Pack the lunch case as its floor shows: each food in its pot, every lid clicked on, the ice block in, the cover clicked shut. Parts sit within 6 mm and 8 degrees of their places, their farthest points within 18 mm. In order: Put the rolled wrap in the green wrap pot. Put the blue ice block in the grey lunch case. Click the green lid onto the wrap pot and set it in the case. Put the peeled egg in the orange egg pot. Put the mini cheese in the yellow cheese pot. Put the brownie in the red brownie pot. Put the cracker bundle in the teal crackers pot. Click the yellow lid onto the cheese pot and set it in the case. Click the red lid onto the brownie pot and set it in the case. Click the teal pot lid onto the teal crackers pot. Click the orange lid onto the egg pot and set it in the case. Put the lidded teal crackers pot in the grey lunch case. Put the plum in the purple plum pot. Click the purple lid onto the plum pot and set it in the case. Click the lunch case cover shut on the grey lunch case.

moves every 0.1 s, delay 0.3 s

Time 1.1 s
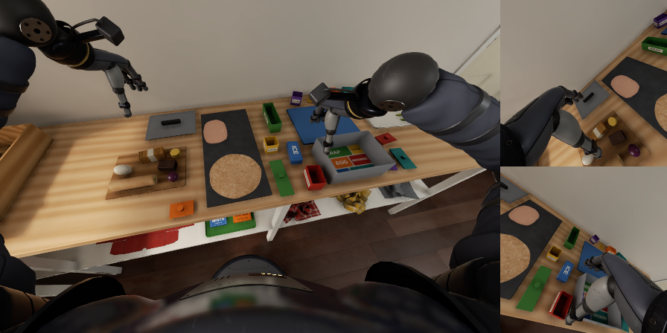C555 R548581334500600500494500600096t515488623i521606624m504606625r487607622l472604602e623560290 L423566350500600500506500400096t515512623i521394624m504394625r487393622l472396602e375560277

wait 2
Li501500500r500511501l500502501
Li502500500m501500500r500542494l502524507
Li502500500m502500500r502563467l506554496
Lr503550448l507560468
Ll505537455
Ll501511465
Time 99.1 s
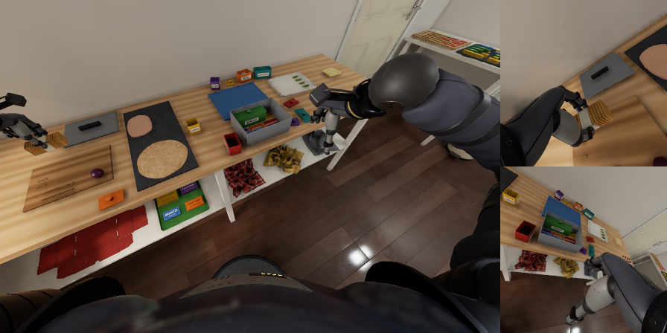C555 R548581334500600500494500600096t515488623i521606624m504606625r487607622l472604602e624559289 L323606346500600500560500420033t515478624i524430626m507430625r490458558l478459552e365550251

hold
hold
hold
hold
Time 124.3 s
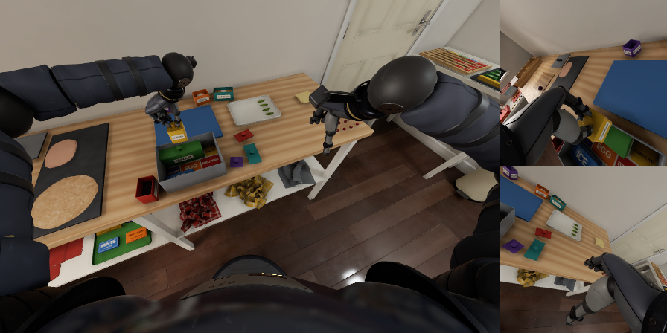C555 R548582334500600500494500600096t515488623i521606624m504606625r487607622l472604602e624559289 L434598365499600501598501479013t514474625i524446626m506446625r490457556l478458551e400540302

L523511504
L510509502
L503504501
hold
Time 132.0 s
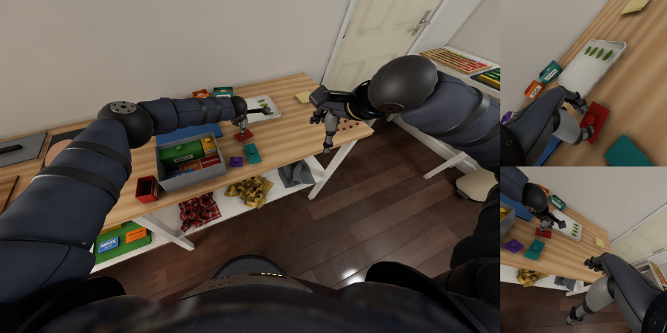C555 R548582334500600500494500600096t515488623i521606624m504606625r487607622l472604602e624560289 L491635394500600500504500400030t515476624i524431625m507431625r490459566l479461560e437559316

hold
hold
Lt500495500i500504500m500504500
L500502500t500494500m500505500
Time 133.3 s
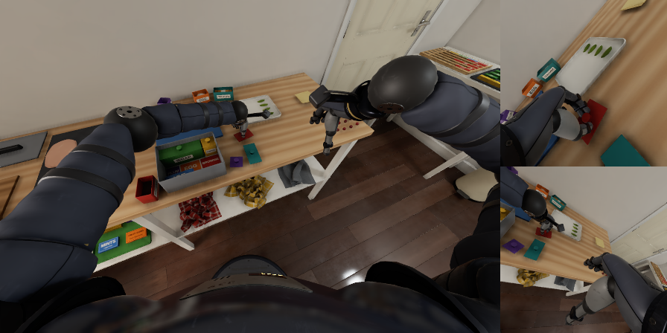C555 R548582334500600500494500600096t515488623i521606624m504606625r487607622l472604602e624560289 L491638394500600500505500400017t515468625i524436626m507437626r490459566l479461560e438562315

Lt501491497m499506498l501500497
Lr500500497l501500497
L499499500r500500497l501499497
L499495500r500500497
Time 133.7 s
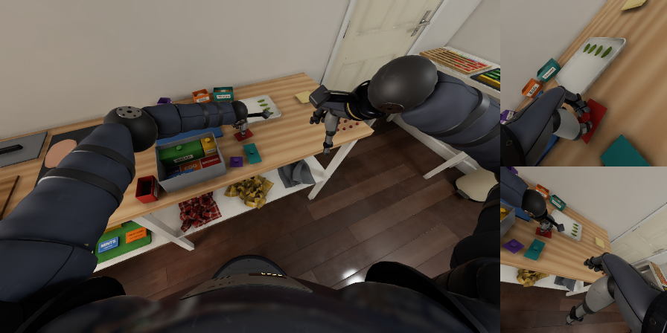C555 R548582334500600500494500600096t515488623i521606624m504606625r487607622l472604602e624560289 L491638394500600500505500400014t515467624i524437625m506438625r490459565l479461559e438562315

L499487499500498500500
L498477498500495500500r500500497l500500498e496483501
L493464493500491500500e490473501
L487456487500487500500e482470500
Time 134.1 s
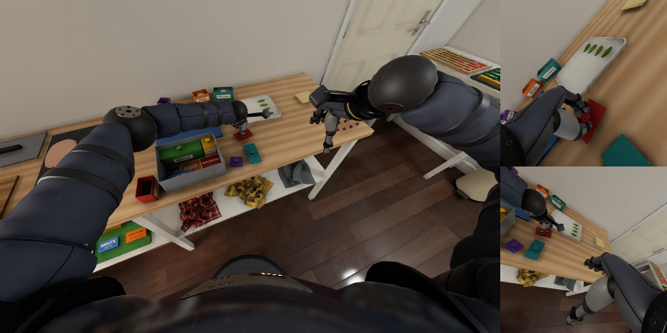C555 R548582334500600500494500600096t515488623i521606624m504606625r487607622l472604602e624560289 L491638394500600500505500400013t515467624i524438625m506439625r490459561l479460555e438561315

L478459479500485500500r499499498l500499498e474470496
L470467473500485500500e468473493
L465476468499485500500e465477490
L463482466499485500500r500499499l500499499
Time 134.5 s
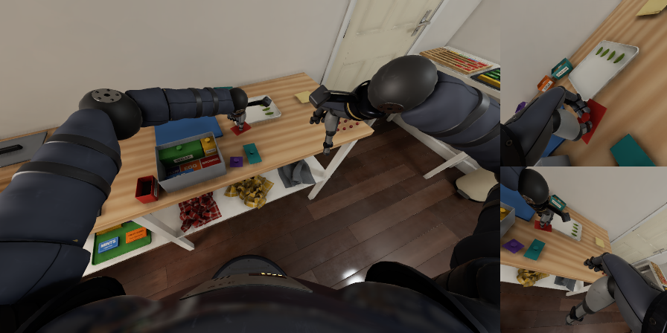C555 R548582334500600500494500600096t515488623i521606624m504606625r487607622l472604602e624560289 L488623391500600501518501402013t515467624i524438625m506439625r491460559l479460553e433552315

L461489464499485500500
L460494463499484500500
L460497463499484500500r500499499e468492484
L460500463499485501500e470493483
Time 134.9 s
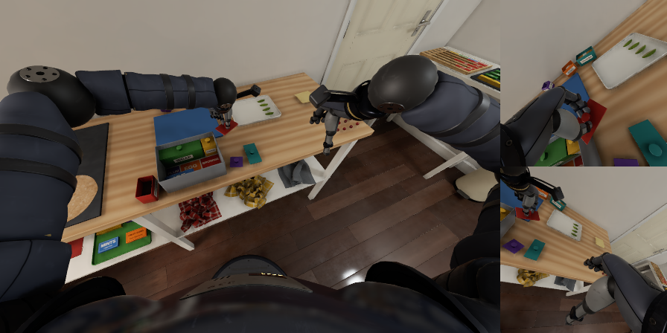C555 R548582334500600500494500600096t515488623i521606624m504606625r487607622l472604602e624560289 L474612377500600501540501408013t515467624i524438625m506439625r490459557l479459551e418541311

L461502463499485501500e470497482
L461503463499485500500e469500480
L460503463499484500500e469500478
L459504463499484500500e472501477
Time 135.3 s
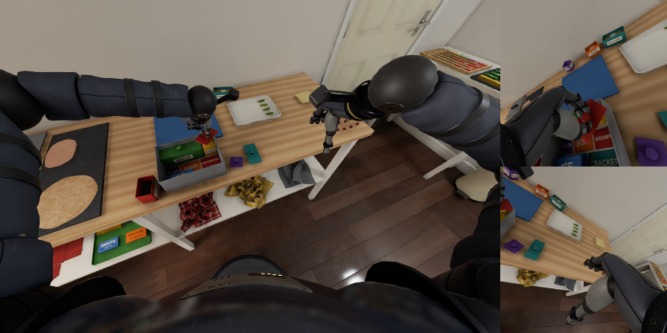C555 R548582334500600500494500600096t515488623i521606624m504606625r487607622l472604602e624560289 L457610361500600501560501420013t515467624i524438625m506439625r490458556l478458551e403538304

L460504463499485500500
L461503463499485501500
L460503463499484501500
L460504463499485500500
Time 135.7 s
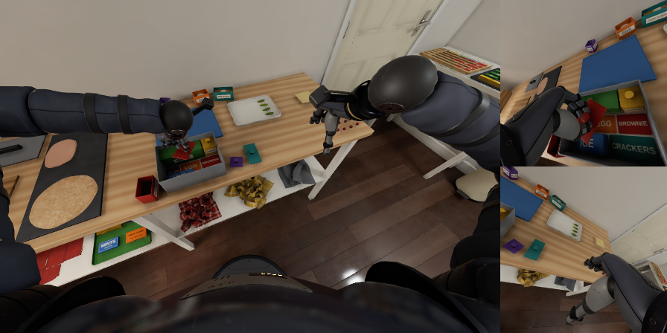C555 R548582334500600500494500600096t515488623i521606624m504606625r487607622l472604602e624560289 L440611344500600501577500437013t515467624i524438625m506439625r490457556l478458551e390538294

L461506464499485500500e473506464
L463508466500485501500e479506467
L472512474500488501500
L482514483499492500500
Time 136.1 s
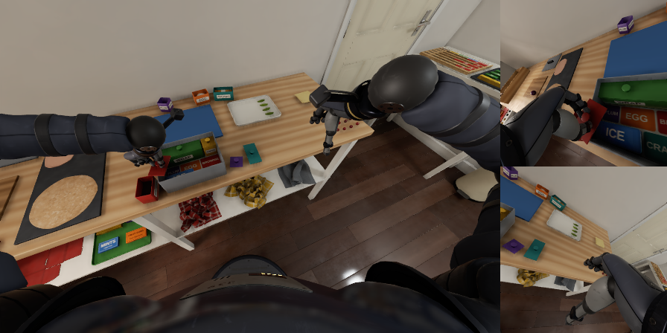C555 R548581334500600500494500600096t515488623i521606624m504606625r487607622l472604602e624560289 L422612328500600501590500456013t515467624i524438625m506439625r490457556l478458551e377541280

L492510491499495500500
L497505497
hold
hold
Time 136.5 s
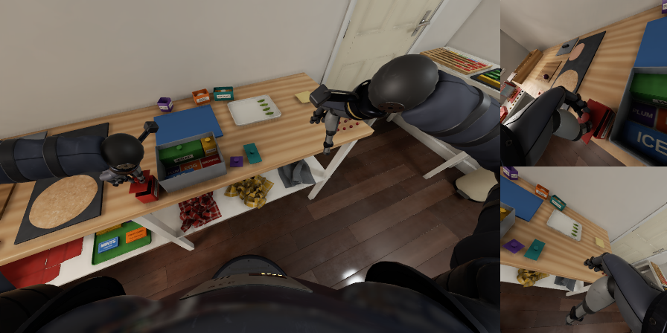C555 R548581334500600500494500600096t515488623i521606624m504606625r487607622l472604602e624560289 L410617316500600501596500473013t515467624i524438625m506439625r490457556l478458550e370544268

hold
L498507506496499499500
L497513511493499497500t500491498m501504499
L498514509494499497500
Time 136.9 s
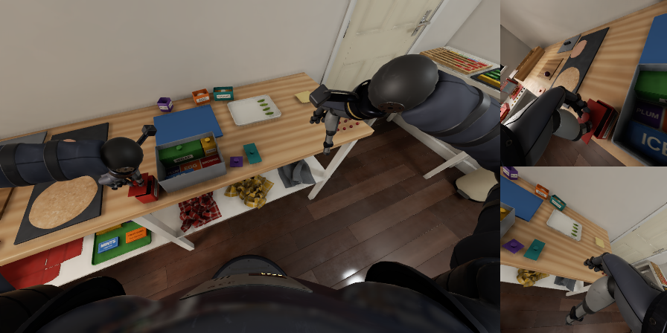C555 R548581334500600500494500600096t515488623i521606624m504606625r487607622l472604602e624560289 L409618315500600500597500475013t515467624i524438625m506439625r490457556l478458550e370545267

L499512504496500499500
L499508502498500500500
L499503502
L500502501503500501500
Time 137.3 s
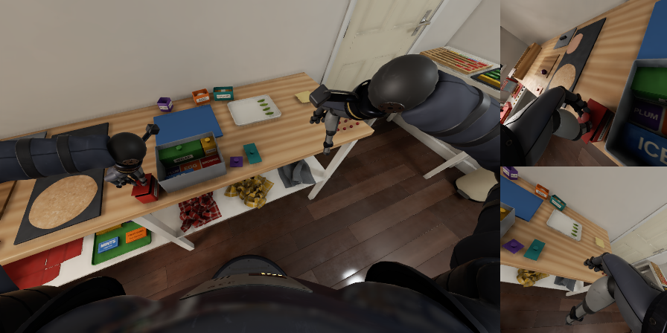C555 R548581334500600500494500600096t515488623i521606624m504606625r487607622l472604602e624560289 L408623318503600492597495476013t515467625i524438625m507438625r490457556l478458550e371546270

L500503499506500501500
L500503497506500501500
L501502497505500501500
L501502498
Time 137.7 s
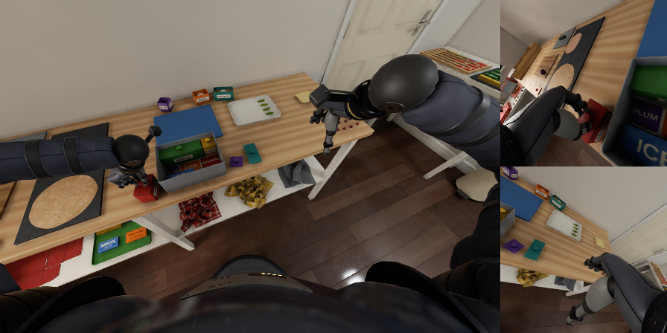C555 R548581334500600500494500600096t515488623i521606624m504606625r487607622l472604602e624560289 L408625319502600494597497476013t515467625i524438625m507438626r490457556l478458550e372546272

hold
L500502499
hold
hold
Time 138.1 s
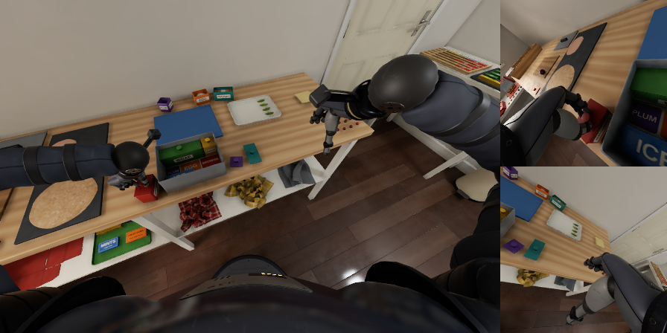C555 R548581334500600500494500600096t515488623i521606624m504606625r487607622l472604602e624560289 L408626318501600500597499476014t515467625i524438625m507438625r490457556l478458550e371547270

L500504499
L500507499
L500509499
L500511499
L499513499e503501505
L499514499
L499515499
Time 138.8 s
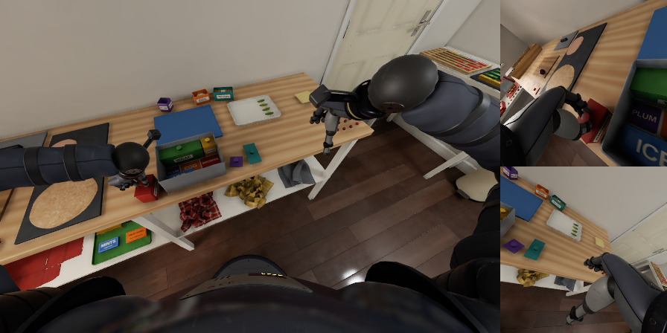C555 R548581334500600500494500600096t515488623i521606624m504606625r487607622l472604602e623560290 L408626319501600501597499476013t515467625i524438625m507438625r490457556l478458550e371548271

hold
hold
L499512499
L499508499
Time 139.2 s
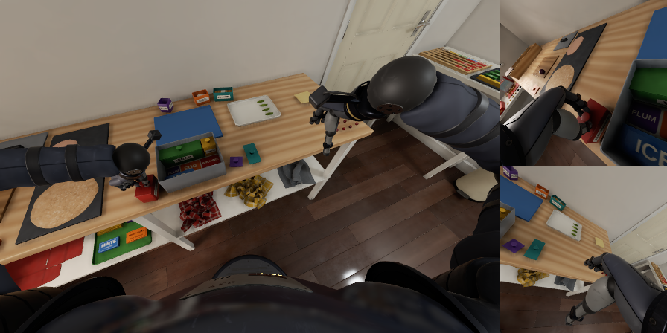C555 R548582334500600500494500600096t515488623i521606624m504606625r487607622l472604602e623560290 L407627319501600501597499476013t515466624i524437625m507438625r490457556l478458550e371548272

L499500499
L499489499499502500500
L500474500500508501500
L502463500500514501500
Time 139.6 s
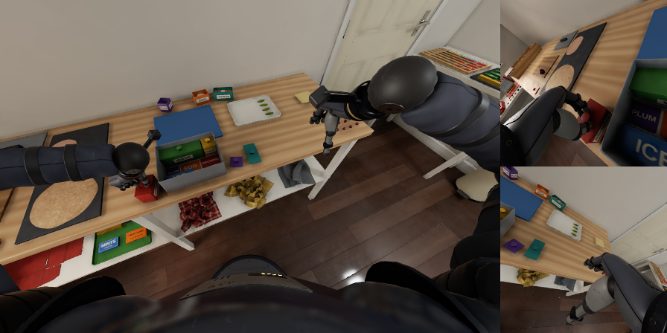C555 R548582334500600500494500600096t515488623i521606624m504606625r487607622l472604602e624560289 L408626319501600500597499476013t515466624i524437625m507438625r490457556l478458550e371547271

L504461501501517500500t501490497i499504499m499504498
L505462502500518500500e492489479
L506463505500518500500e496489484
L509465507500517500500e497490488
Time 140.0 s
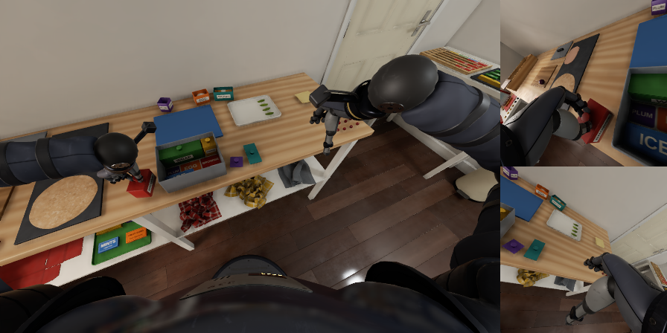C555 R548581334500600500494500600096t515488623i521606624m504606625r487607622l472604602e624560289 L408615319501600500592499462014t514467625i524438625m507438626r490457556l478458550e369545265

L513468510500517500500
L518470513500518500500
L522476516500518500500
L525484519501517500500
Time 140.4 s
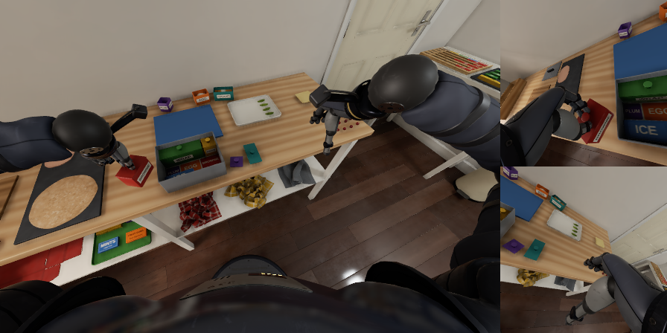C555 R548581334500600500494500600096t515488623i521606624m504606625r487607622l472604602e624559289 L412598321501600500579499438013t515466624i524437625m506438625r490457556l478458550e367540258

L528493521501517499500
L530500521500517499500
L530505521500517500500e512493523
L529510521501517500500e512495522
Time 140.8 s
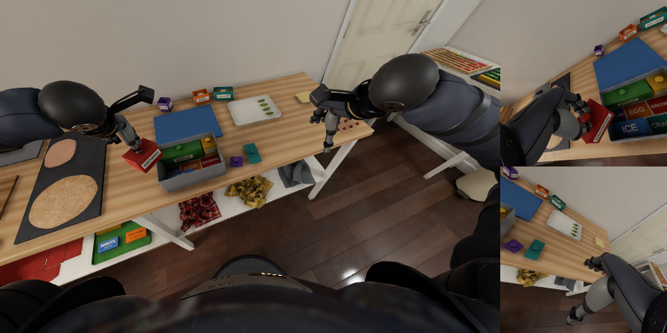C555 R548581334500600500494500600096t515488623i521606624m504606625r487607622l472604602e624559289 L422589329501600500559500419013t515466624i524437625m506438625r490457556l478458550e369536262

L528512521501518499500e512499520
L528513521500518499500
L528513521500517500500
L528513521501517500500
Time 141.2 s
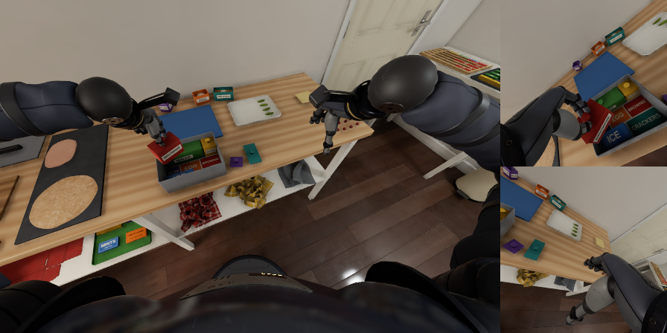C555 R548582334500600500494500600096t515488623i521606624m504606625r487607622l472604602e624560289 L435593338501600500536499407013t515466624i524437625m506438625r490457556l478458550e374533272

L528513520501517499500
L527512519500517499500
L521509516500514499500e513501515
L515507512501509499500
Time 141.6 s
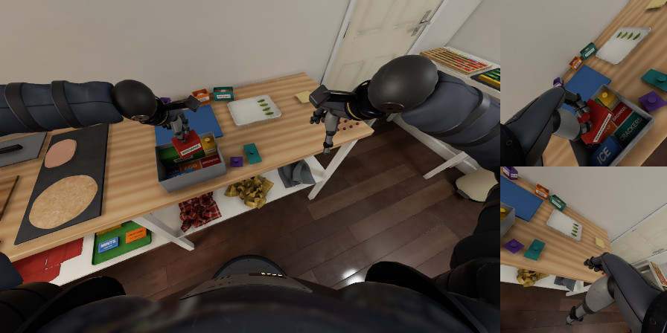C555 R548581334500600500494500600096t515488623i521606624m504606625r487607622l472604602e624560289 L448598348501600499509499400013t515466624i524437625m506438625r490457556l478458550e380534281

L508503506501505500500
L503501502
hold
L500500500500500499500
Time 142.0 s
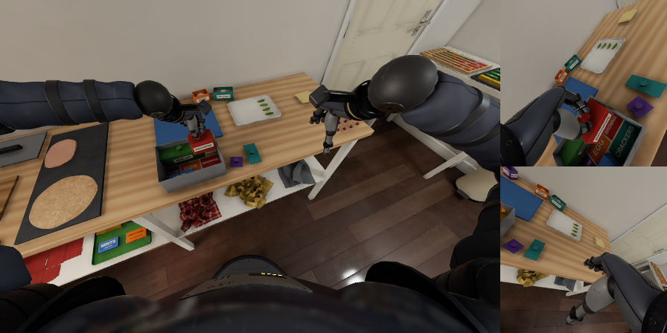C555 R548582334500600500494500600096t515488623i521606624m504606625r487607622l472604602e624560289 L456602355501600499490499400013t515466624i524437625m506438625r490457556l478458550e385535288

hold
hold
L500505499
L501512499500499501500
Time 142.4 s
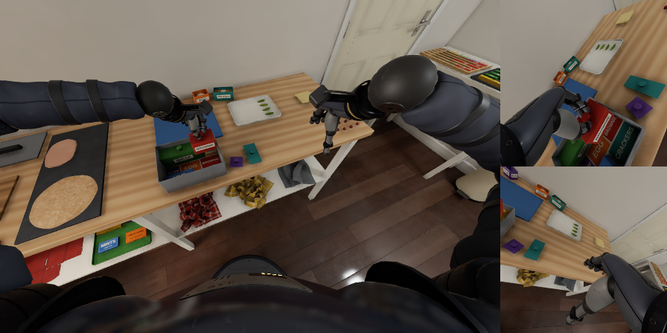C555 R548582334500600500494500600096t515488623i521606624m504606625r487607622l472604602e624560289 L457603355501600499489499401013t515466624i524437625m506438625r490457556l478458550e386535289

L502519498t500491497
L503522498
L502523498
L501523499e502509504
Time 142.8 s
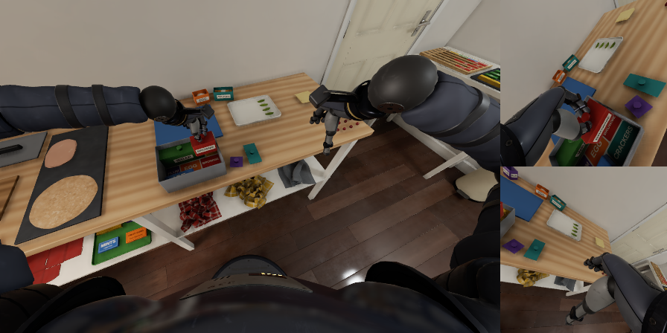C555 R548582334500600500494500600096t515488623i521606624m504606625r487607622l472604602e624560289 L457606355501600499490499400013t515466624i524437625m506438625r490457556l478458550e386537290

L500523501e504509505
L501522503
L501518503
L501513501
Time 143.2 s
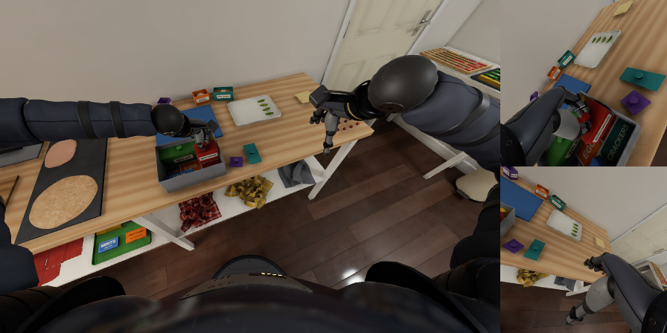C555 R548582334500600500494500600096t515488623i521606624m504606625r487607622l472604602e624560289 L458617354501600499490499400013t514466624i524437625m506438625r490457556l478458550e387542292

L500509500
L500506500
hold
hold
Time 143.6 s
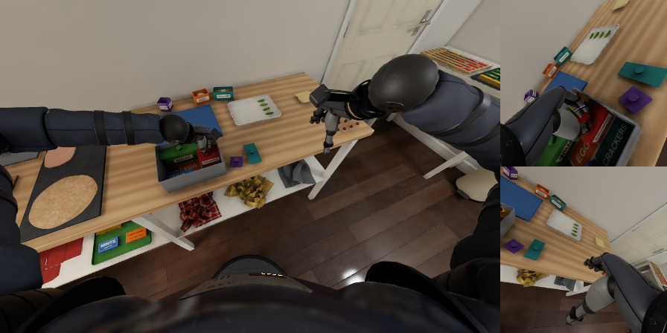C555 R548581334500600500494500600096t515488623i521606624m504606625r487607622l472604602e624559289 L458624355501600499490499400013t514466624i524437625m506438625r490457556l478458550e389546294

Lt500494498i499503499m500503499
Lt500498500i500501500m500501500
L500499500t500501500i500499500m500499500
Lt500502500i500498500m500498500
L500496500t500503500i500497500m500496500
L500492500t500504500i500496500m500496500
L500485499t500504500r500500501l500500501
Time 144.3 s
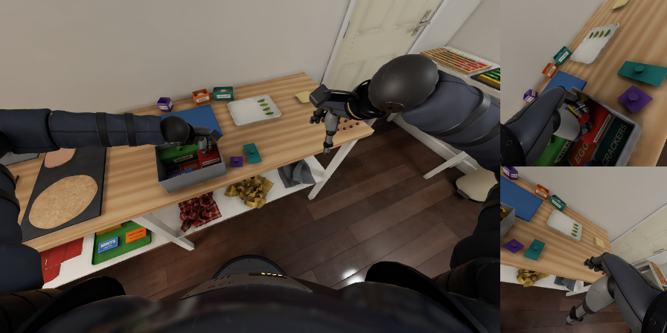C555 R548581334500600500494500600096t515488623i521606624m504606625r487607622l472604602e624560289 L458625355501600499490499400016t514468625i524436625m506437625r490457556l478458550e389547294

L500480499t501503500i500499500r500500503l500501503
L500486500t501502500r500501504l501503504e500490499
Lr500502507l500501504
Lr500500504l500501503
